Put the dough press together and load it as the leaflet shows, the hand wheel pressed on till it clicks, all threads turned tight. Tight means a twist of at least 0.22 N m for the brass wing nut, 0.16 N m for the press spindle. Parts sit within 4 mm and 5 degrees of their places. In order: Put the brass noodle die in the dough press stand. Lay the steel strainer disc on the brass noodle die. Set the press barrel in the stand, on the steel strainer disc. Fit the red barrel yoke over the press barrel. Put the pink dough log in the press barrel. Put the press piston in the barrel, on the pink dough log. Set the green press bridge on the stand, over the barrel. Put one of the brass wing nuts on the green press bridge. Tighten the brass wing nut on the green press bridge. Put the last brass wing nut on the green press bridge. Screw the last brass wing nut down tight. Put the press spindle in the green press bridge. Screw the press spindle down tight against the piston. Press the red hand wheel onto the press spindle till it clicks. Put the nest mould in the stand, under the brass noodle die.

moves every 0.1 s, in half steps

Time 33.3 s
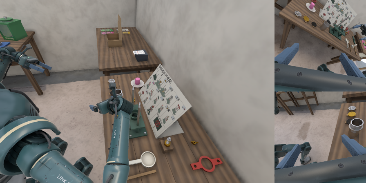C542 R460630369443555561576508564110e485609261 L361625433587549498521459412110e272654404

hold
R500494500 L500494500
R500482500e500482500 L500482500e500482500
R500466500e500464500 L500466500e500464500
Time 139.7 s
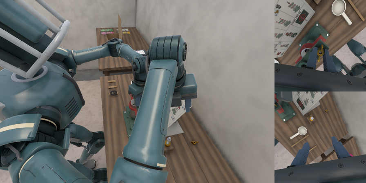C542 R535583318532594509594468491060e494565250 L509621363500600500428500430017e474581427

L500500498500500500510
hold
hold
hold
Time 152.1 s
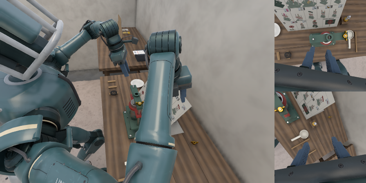C542 R533583329531594513595468503060e502565256 L490595391534594499495500400030e435567452

B485485562
B483483569
B481482575
B480481578
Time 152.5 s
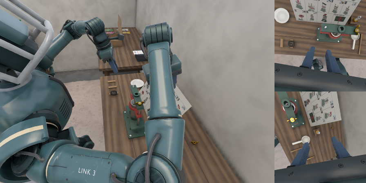C542 R529583346528594519592468522060e512565268 L474595398534594506515500401030e408567447

B480480580
B480479584
B480479585
B479479585
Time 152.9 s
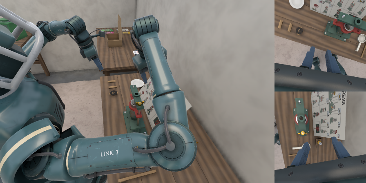C542 R520583362523594524586468541060e521565285 L456595401532594513535500406030e377567434

B479479584
B480480582
B481480579
B482481575
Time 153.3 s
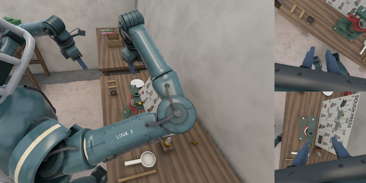C542 R505583380516594530572468562060e526565303 L432595400527594521559500419030e351567414

B483483569
B484485562
B486487556
B488489548
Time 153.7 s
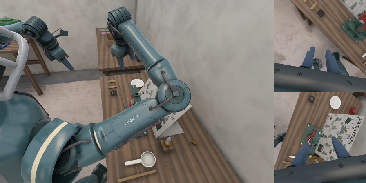C542 R491583389510594532559468575060e526565318 L416595396523594525573500432030e334567394

B490491540
B492493531
B494495522
B497497513
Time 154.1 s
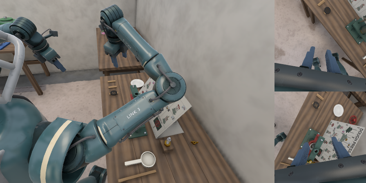C542 R484583393507594533551468580060e526565326 L409595393520594528580500439030e326567382

hold
hold
hold
hold
hold
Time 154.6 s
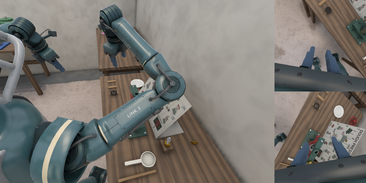C542 R483583393506594533550468580060e525565327 L408595392520594528580501440030e326567381

E487498
E460494
E425488
E396484
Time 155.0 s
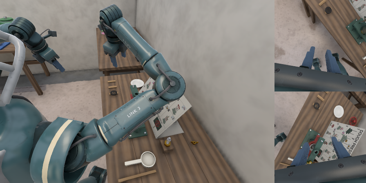C542 R483583393506594533550468580060e525565327 L408595392520594528580501440030e326567381

E381482
E385483
E409486
E444492
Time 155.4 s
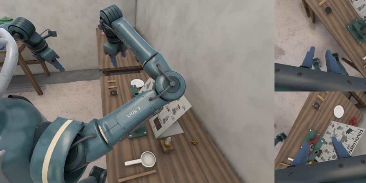C542 R483583393506594533550468580060e525565327 L408595392520594528580501440030e326567381

hold
hold
hold
hold
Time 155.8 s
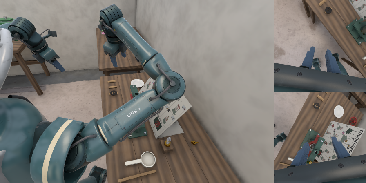C542 R483583393506594533550468580060e525565327 L408595392520594528580501440030e326567381

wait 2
R515500494499506502490
R532500487499512504500
R561500476500522507500
R582500467498532509500
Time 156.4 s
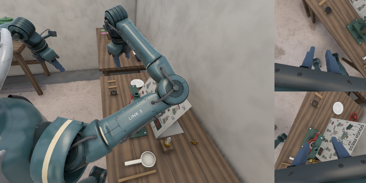C542 R489583391507594532558470576058e528566323 L408595392520594528580500440030e326567381

R593500463497536510500
R593500463498536513500
R593500463498536513500
R593500463496536512500
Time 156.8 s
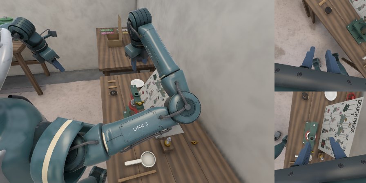C542 R507583384506595529576477561050e534572311 L408595392520594528580500440030e326567381

R593500463497536510500
R592500461497536510500
R595500461497538510500e511512456
R595500461497538510500
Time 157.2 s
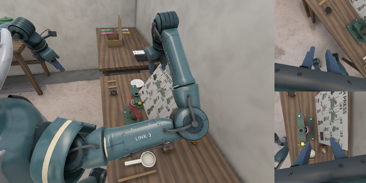C542 R529583375505597525592486536050e538575302 L408595392520594528580500440030e326567381

R593500463497536510500
R593500463497536510500e503502472
R593500463497538508500e500488473
R595498461497538508500e499486474
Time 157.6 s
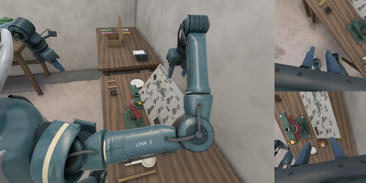C542 R548583366504598522599494509050e538576296 L408595392520594528580500440030e326567381

R593500463497536508500e498486483
R593502463497538508500e497486490
R593500463497538508500e496484499
R592500464495536506500
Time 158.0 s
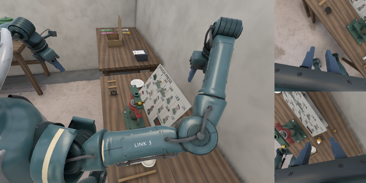C542 R568583358503598518598500482050e538572294 L408595392520594528580501440030e326567381

R588504466496536505500
R581512469496538505500
R573522473497538508500
R562534477497538508500
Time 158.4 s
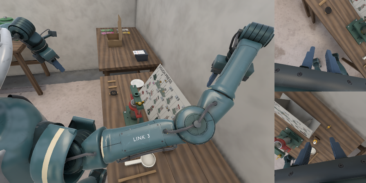C542 R584585351503599515591503459050e536569299 L408595392520594528580501440030e326567381

R550550483496538505500
R537560488495536504500
R527574490496538505500
R516586495496538505500
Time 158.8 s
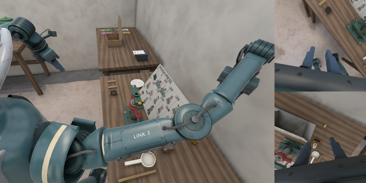C542 R594598347502599511574506433050e537573300 L408595392520594528580501440030e326567381

R507596498496538505500
R503598500496538505500
R500600500496538505500
R500600500496538505500
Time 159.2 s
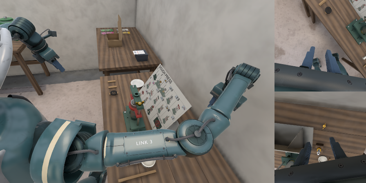C542 R595619347502600507553505415050e540582294 L408595392520594528580501440030e326567381

R499598502498538503500
R500600500498538503500
R500600500498538503500
R500602500495538504500
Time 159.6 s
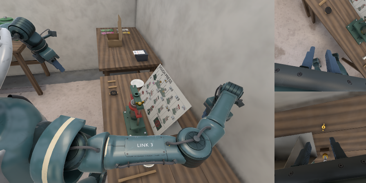C542 R595640347501600504527504404050e540588292 L408595392520594528580501440030e326567381

R499600502495536504500
R499600502496536502500e499512522
R500594500499532502500e496510525
R500582500499526502500
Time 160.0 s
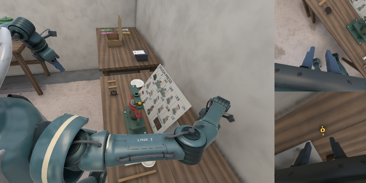C542 R594661346500600501502501400050e540591296 L408595392520594528580501440030e326567381

R500560500499516502500
R500540500
R500518500
hold
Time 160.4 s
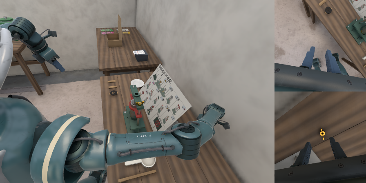C542 R595670346500600500494500400050e540593300 L408595392520594528580501440030e326567381

hold
hold
R500504497500494500500
R499508494500486500500
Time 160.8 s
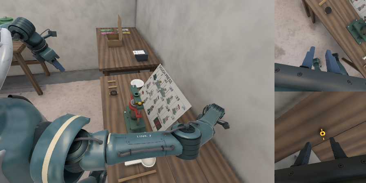C542 R594670346500600500497500400050e540593300 L408595392520594528580501440030e326567381

R502514491500474500500
R502520491498468499500
R500540493498474499500
R499558494500484500500
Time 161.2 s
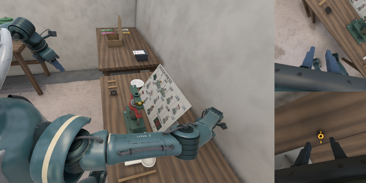C542 R595677344500600499516499401050e540595300 L408595392520594528580501440030e326567381

R501564496
R500558497
R500544500
R500528500
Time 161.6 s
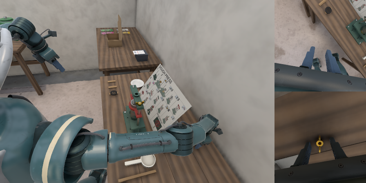C542 R595687344500600500518500402050e539601305 L408595392520594528580501440030e326567381

R500514500
hold
hold
R500500500500500500460
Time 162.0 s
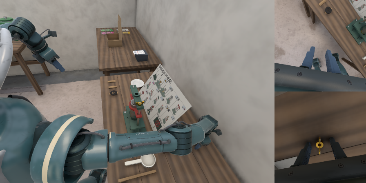C542 R595688344500600500518500402050e538602306 L408595392520594528580501440030e326567381

R500500500500500500460
R500500500500500500460
R500500500500500500462
hold
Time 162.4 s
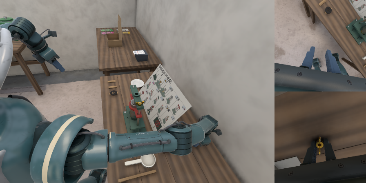C542 R595688344500600500518500402020e538602306 L408595392520594528580501440030e326567381

hold
hold
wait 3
R500480500
R499458502
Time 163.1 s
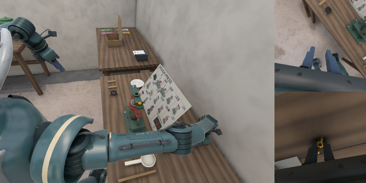C542 R595687344500600500518500402016e539601305 L408595392520594528580501440030e326567381

R498426503500496500500
R493402502500490500500
R490388503500488500500
R489386504500486500500
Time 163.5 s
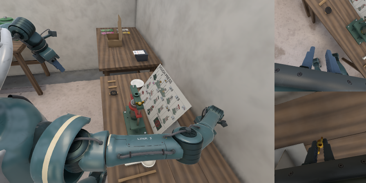C542 R593669345500600500523500403016e540593296 L408595392520594528580501440030e326567381

R489388504500486500500
R489386504500486500500
R489386504500488500500
R486388505498488499500
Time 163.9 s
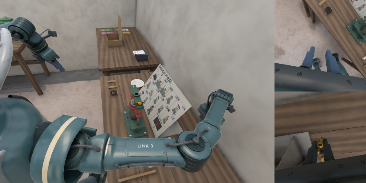C542 R591645346500600500532500405016e540589290 L408595392520594528580501440030e326567381

R481390508498486499500
R472394514499484502500e496472509
R459400521499484502500e496468512
R444408531500484500500
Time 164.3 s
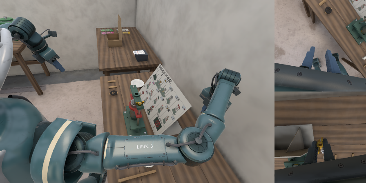C542 R585622349500600500542500409016e540584291 L408595392520594528580501440030e326567381

R429428537498482499500
R416444545500482500500
R407464550499484502500
R403480552499486502500
